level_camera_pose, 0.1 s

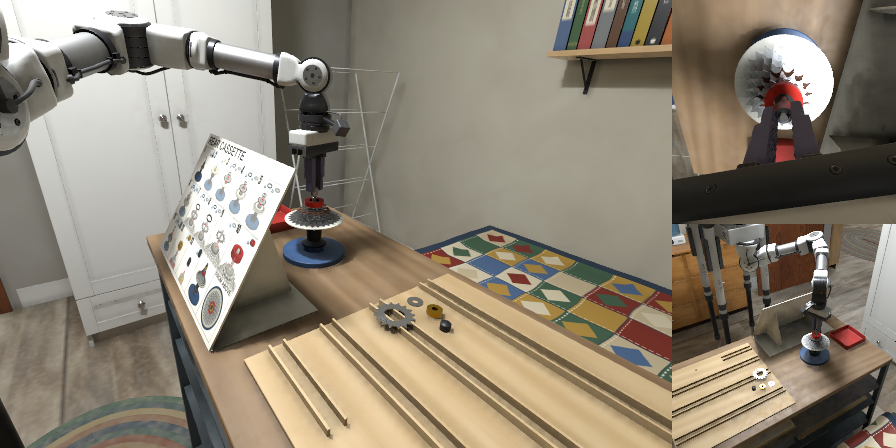R -42 204 729, 0 100 0, -59 0 -81, 16. Base. Camera 377, 1 38 93, 100 -3 0
R490551432500600500441500419016 B500500500

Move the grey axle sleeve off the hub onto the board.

R491541430499600500440499420000
